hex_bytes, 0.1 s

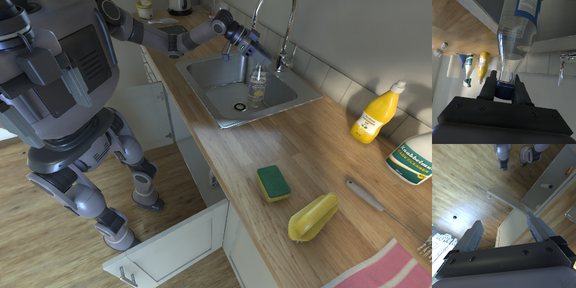R -252 235 260, 0 100 -1, 33 1 95, 94. L 200 368 739, 83 51 -23, 27 -1 96, 32. Camera 1445, 2 75 66, 100 -2 0

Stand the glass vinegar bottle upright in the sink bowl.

80080080080080080000088587E8D3800800800FF2
